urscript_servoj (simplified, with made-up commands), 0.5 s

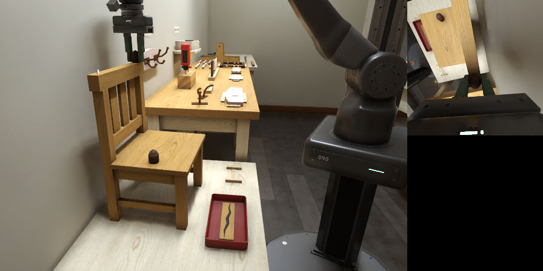R joints 63 55 34 0 91 99, 309 -642 437, 0 0 -100, 31 -95 0, 27. Torso joints 457. Base. Camera 941 35 531, -78 -51 -37, -55 83 1
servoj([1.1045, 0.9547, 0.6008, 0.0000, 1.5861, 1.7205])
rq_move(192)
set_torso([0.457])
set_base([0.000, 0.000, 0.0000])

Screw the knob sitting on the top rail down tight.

servoj([1.1045, 0.9545, 0.6007, 0.0000, 1.5872, 1.7217])
rq_move(158)
set_base([0.000, 0.000, -0.0003])
